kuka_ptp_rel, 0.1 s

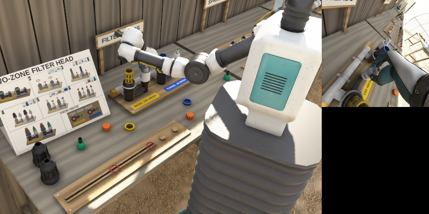R joints 42 -5 51 -40 -103 103, 548 -288 154, 0 0 -100, -25 -97 0, 20, tips 14 28 124, 24 62 125, 6 64 125, -10 43 56, -22 41 51. Torso joints 460. Base. Camera -16 839 987, 29 -70 -65, -90 -43 6

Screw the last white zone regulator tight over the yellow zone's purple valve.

PTP_REL {A1 3.81, A2 0.47, A3 -6.71, A4 3.11, A5 -1.42, A6 8.22}
GRIP(5.4)
SET_middle({middle_x 0.6, middle_y -0.6, middle_z -1.0})
